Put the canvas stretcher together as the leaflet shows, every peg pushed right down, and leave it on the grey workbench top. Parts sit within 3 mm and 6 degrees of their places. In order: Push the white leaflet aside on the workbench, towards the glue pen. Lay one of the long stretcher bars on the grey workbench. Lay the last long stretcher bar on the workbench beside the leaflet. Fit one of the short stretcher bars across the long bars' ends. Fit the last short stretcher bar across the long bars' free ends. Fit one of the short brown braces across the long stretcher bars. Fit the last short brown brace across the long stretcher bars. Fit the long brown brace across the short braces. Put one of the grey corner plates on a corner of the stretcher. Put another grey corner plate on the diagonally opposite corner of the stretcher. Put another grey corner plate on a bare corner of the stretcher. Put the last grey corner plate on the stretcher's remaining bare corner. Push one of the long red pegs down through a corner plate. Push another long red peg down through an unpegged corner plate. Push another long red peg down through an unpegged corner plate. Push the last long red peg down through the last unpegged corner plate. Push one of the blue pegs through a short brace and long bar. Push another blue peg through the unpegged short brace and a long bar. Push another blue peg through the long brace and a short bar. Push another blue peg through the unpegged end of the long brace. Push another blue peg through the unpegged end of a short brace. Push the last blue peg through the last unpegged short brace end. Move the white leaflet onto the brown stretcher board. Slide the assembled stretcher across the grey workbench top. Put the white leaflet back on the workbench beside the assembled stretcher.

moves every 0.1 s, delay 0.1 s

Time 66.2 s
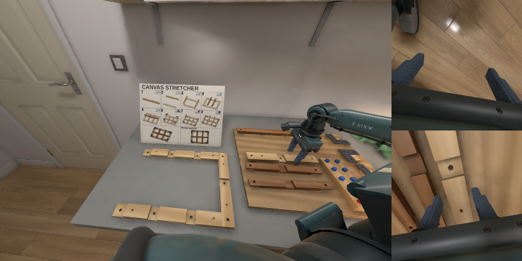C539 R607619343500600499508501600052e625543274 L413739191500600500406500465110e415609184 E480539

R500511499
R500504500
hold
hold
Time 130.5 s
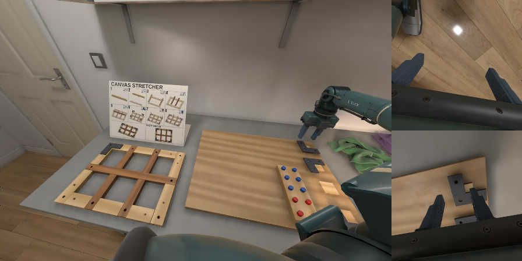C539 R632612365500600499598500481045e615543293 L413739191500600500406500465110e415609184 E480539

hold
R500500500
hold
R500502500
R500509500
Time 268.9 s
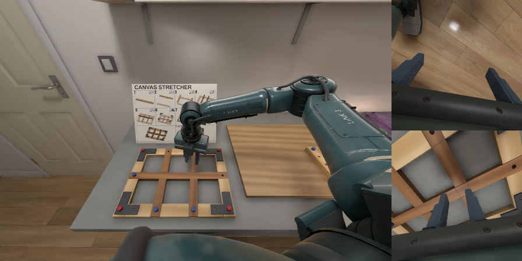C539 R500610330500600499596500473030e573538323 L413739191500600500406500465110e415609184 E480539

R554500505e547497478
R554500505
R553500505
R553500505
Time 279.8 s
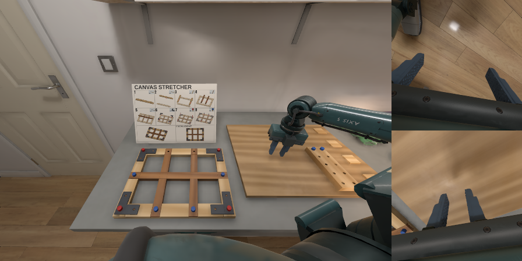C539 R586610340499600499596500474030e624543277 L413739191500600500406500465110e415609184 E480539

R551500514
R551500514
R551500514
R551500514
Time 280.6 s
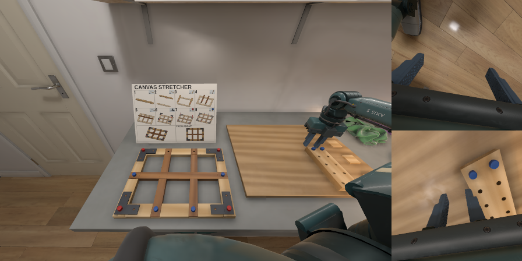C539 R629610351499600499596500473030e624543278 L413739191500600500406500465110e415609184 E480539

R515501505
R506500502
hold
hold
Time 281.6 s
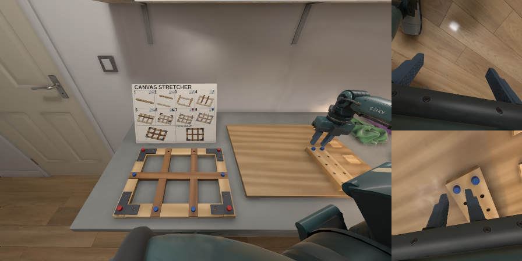C539 R637610353500600500596500474030e622543281 L413739191500600500406500465110e415609184 E480539

hold
R501507500
R501514500
R500518500
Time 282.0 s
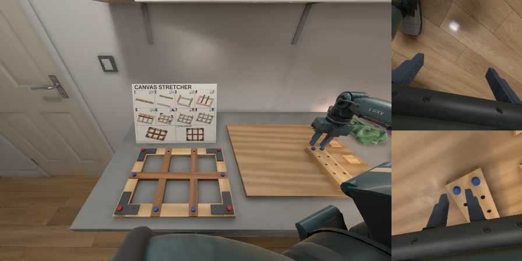C539 R637613353500600500596500473030e622543281 L413739191500600500406500465110e415609184 E480539

R500516500
R500510499
hold
hold
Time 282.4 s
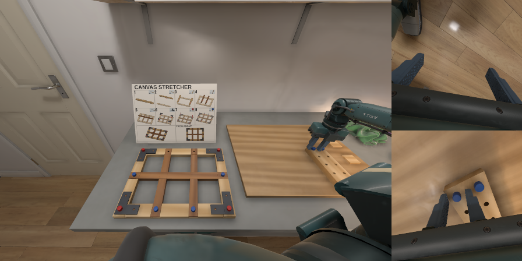C539 R637618353500600499596500474030e621544283 L413739191500600500406500465110e415609184 E480539

hold
hold
hold
R500500500500500500470
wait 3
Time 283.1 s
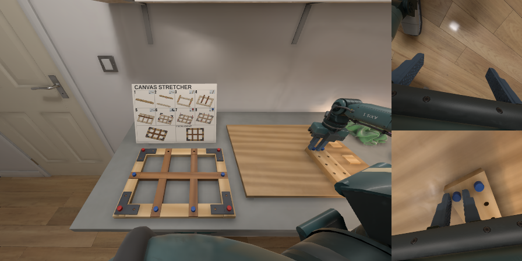C539 R637618353500600500596500473016e621544283 L413739191500600500406500465110e415609184 E480539

hold
hold
R500493500
R499481500
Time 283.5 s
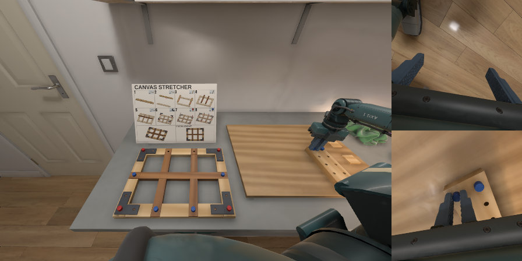C539 R637618353500600499596500474013e621544283 L413739191500600500406500465110e415609184 E480539

R488475500
R468479501
R454487501
R449493501
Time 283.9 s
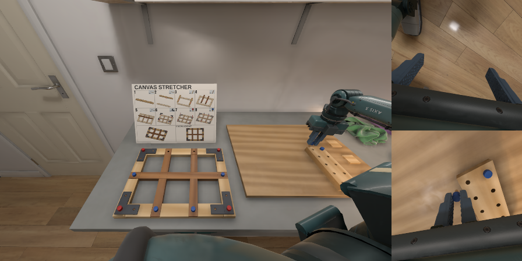C539 R628609354500600500596500474013e623543280 L413739191500600500406500465110e415609184 E480539

R447497501
R446500500
R446500500
R447500501
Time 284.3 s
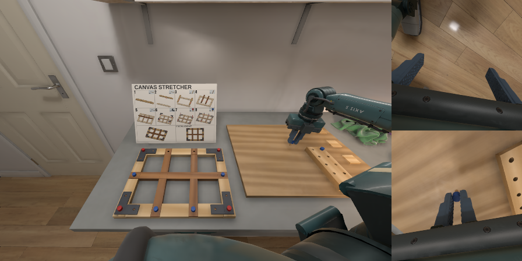C539 R605608354501600500596499473013e622542281 L413739191500600500406500465110e415609184 E480539

R446500501
R447501501
R447500501e487499522
R447500501e485498524
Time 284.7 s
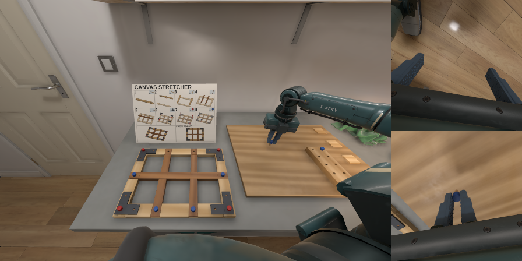C539 R582608354500600499596499473013e618543289 L413739191500600500406500465110e415609184 E480539

R446500501e482498525
R447500500e480499526
R447499501e476499527
R446500501e473499527
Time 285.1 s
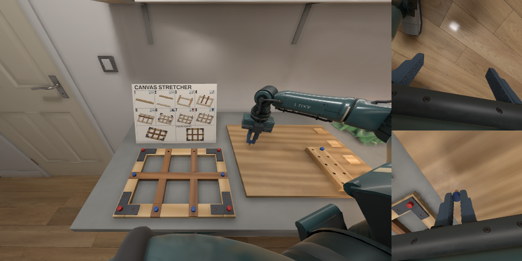C539 R558608355500600499596500473013e610542299 L413739191500600500406500465110e415609184 E480539

R447500501
R447500500
R447500500
R447500501
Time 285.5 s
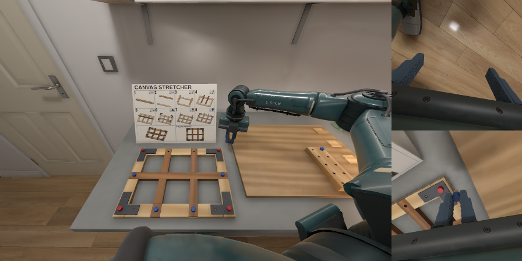C539 R536608355501600499596499474013e598543311 L413739191500600500406500465110e415609184 E480539

R446500502
R446500501
R446500501e456499517
R447500501e454498514
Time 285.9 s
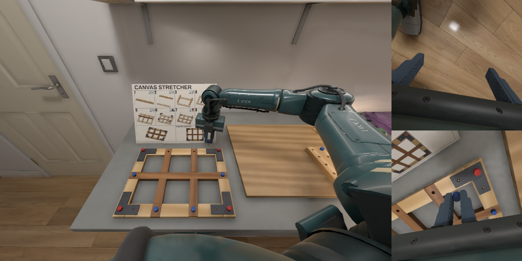C539 R512608356501600499596499474013e580544321 L413739191500600500406500465110e415609184 E480539

R447500501
R446500500
R447501501
R448503501
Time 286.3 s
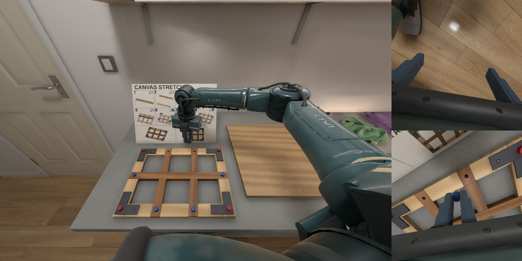C539 R489608356501600499596499474013e559544326 L413739191500600500406500465110e415609184 E480539

R452509501
R458517500
R471522501
R487523501
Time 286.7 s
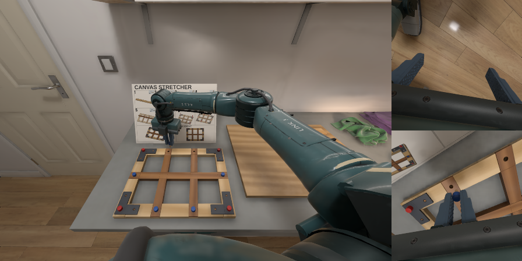C539 R469613357501600499596499474013e538547325 L413739191500600500406500465110e415609184 E480539

R497518501
hold
hold
hold
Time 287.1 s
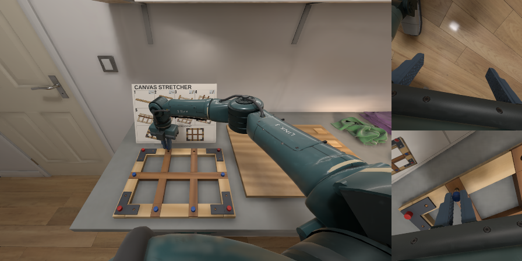C539 R468619357500600499596500474013e533551323 L413739191500600500406500465110e415609184 E480539

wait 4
R501501500
R501503500
R500505500
R500505500
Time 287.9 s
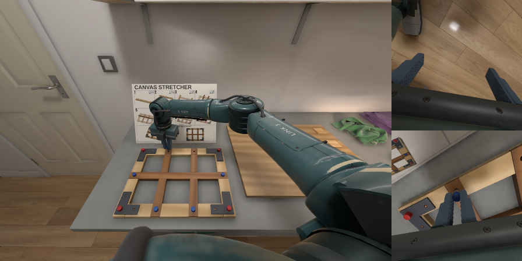C539 R468620357500600499596500474013e533551323 L413739191500600500406500465110e415609184 E480539

R500506500
R500508500
R500510500
R500510500
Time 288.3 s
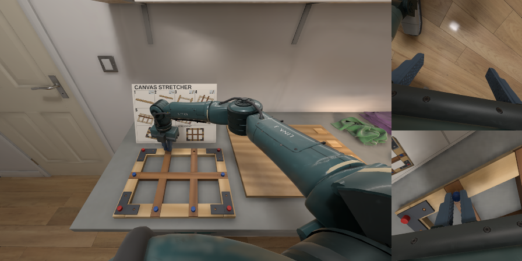C539 R468623357500600499596500474013e533552323 L413739191500600500406500465110e415609184 E480539

R500506500
hold
hold
R500501499500500500517
hold
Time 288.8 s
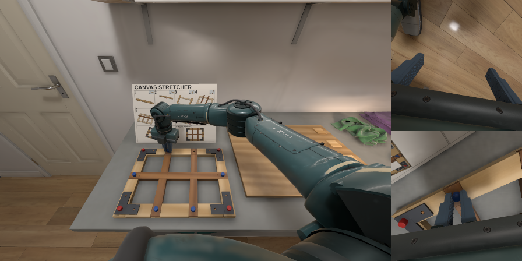C539 R468624357500600500596500474013e532553323 L413739191500600500406500465110e415609184 E480539

hold
hold
hold
hold
R500493500
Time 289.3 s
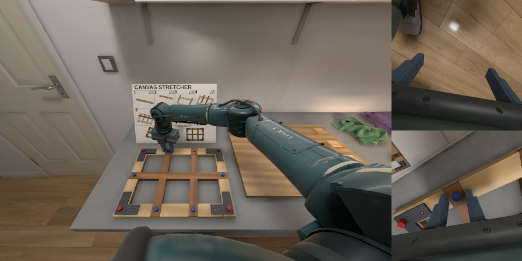C539 R468625357500600500596500474030e533554323 L413739191500600500406500465110e415609184 E480539

R500480500
R510470500
R527469500
R543475501
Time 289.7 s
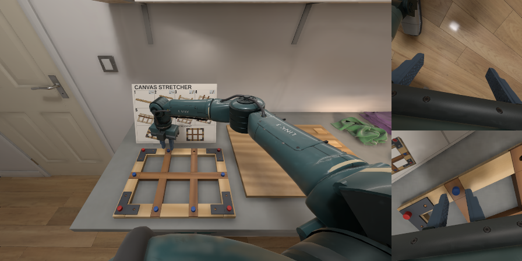C539 R469617357500600500596500474030e536550324 L413739191500600500406500465110e415609184 E480539

R551485500
R555494499
R555498499
R557500499
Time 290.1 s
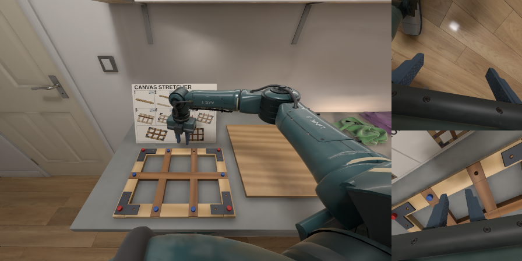C539 R489610356500600500596500473030e557545326 L413739191500600500406500465110e415609184 E480539

R557501499
R555501499e547496486
R556500499e545495483
R555500499
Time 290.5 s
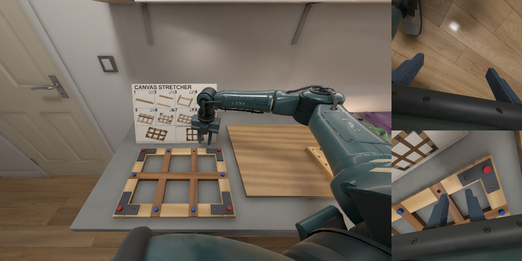C539 R514610356500600500596500473030e579544321 L413739191500600500406500465110e415609184 E480539

R556500499
R555500500
R555500500
R555501499
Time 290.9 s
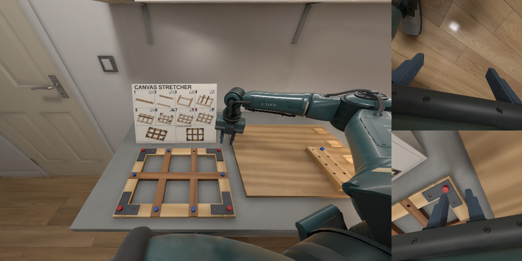C539 R538610355500600500596500474030e597543311 L413739191500600500406500465110e415609184 E480539

R555500499
R555500499
R555500499
R555500500
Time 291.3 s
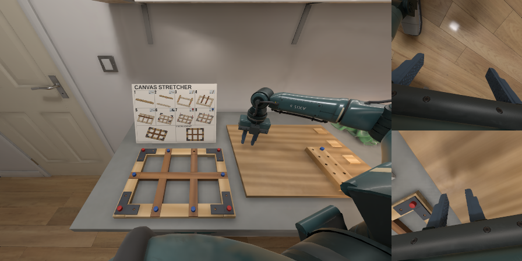C539 R561610355500600499596500474030e610543299 L413739191500600500406500465110e415609184 E480539

R554500500
R556500499
R556500499
R555500500
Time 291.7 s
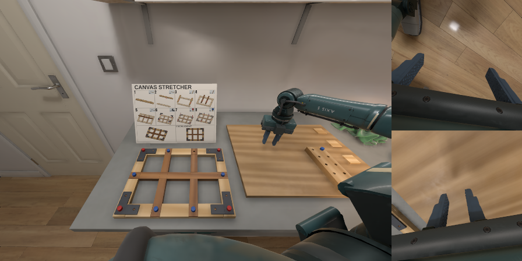C539 R586610354500600499596500474030e618543288 L413739191500600500406500465110e415609184 E480539

R556500500
R555500499
R555500499
R554500499
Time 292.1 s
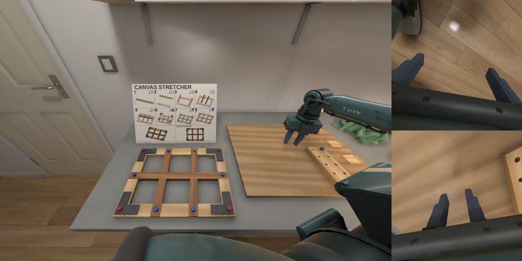C539 R609610354500600499596500473030e622543281 L413739191500600500406500465110e415609184 E480539

R556500499
R554500499
R549501500
R540501500
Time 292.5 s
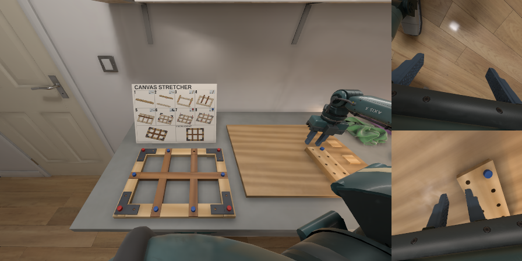C539 R633610353499600500596500473030e622543280 L413739191500600500406500465110e415609184 E480539

R530502500
R518502500
hold
hold
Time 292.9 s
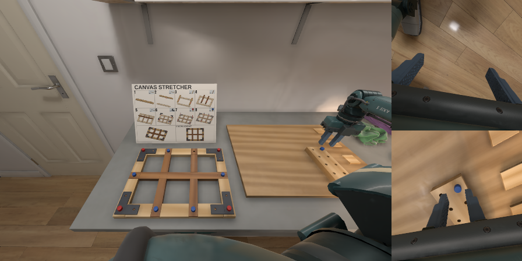C539 R647610353500600500596500473030e621544284 L413739191500600500406500465110e415609184 E480539

hold
hold
R500507500
R500514500
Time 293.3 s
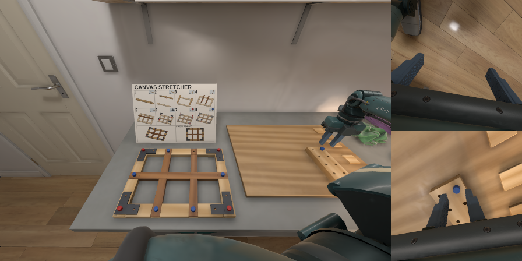C539 R647610353500600500596500474030e621544284 L413739191500600500406500465110e415609184 E480539

R500518500
R500517500
R500510500
hold
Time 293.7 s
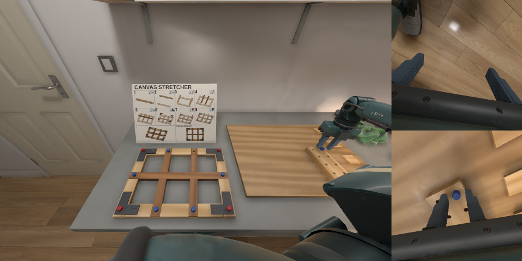C539 R647617353500600500596500473030e620545285 L413739191500600500406500465110e415609184 E480539

hold
R500500500500500500470
hold
hold
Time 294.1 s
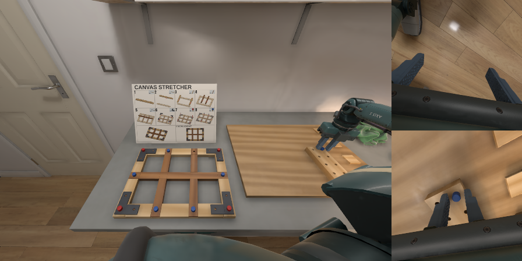C539 R647618353500600500596500473023e620545286 L413739191500600500406500465110e415609184 E480539

hold
hold
hold
R500498500
R499487500
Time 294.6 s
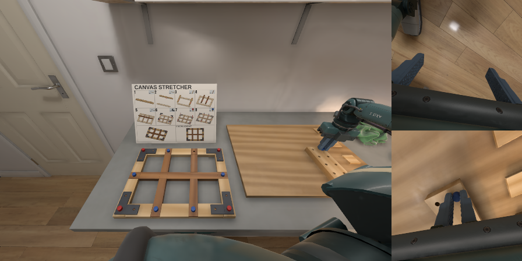C539 R647618353500600500596500473013e620545286 L413739191500600500406500465110e415609184 E480539

R495476500
R478475501
R460482501
R449490501
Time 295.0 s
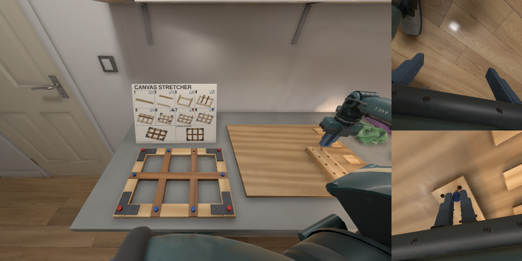C539 R643610354500600500596500473013e621543283 L413739191500600500406500465110e415609184 E480539

R446496501
R445499500
R446500501
R446500501
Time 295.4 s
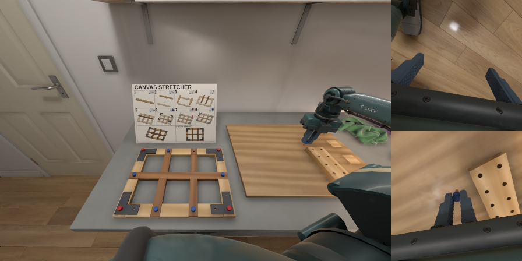C539 R620607354501600500596499473013e623542280 L413739191500600500406500465110e415609184 E480539

R445501501
R446501501
R446500501
R445500501
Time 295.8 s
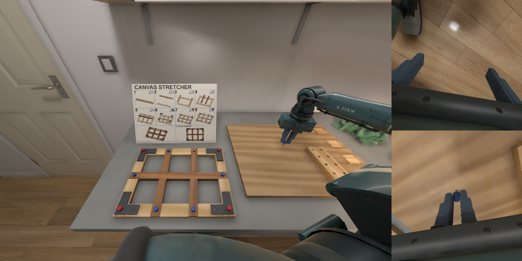C539 R597608354500600500596499473013e621543284 L413739191500600500406500465110e415609184 E480539

R446500501e487500523
R447500501
R446499501
R446501500
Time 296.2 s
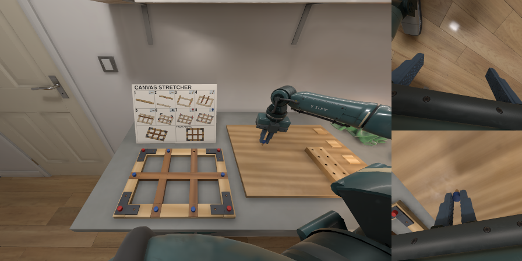C539 R573608355500600500596500473013e615544294 L413739191500600500406500465110e415609185 E480539

R446500501
R446500501
R446500501e471500527
R446500501
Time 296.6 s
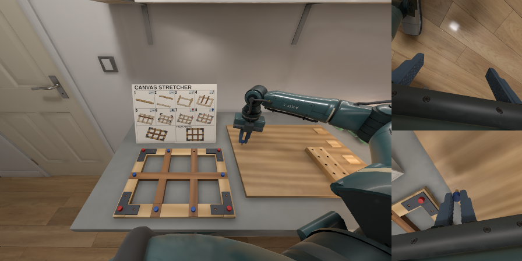C539 R550608356500600499596499474013e605546305 L413739191500600500406500465110e415609185 E480539

R446499502
R446500501
R446501501
R446503501
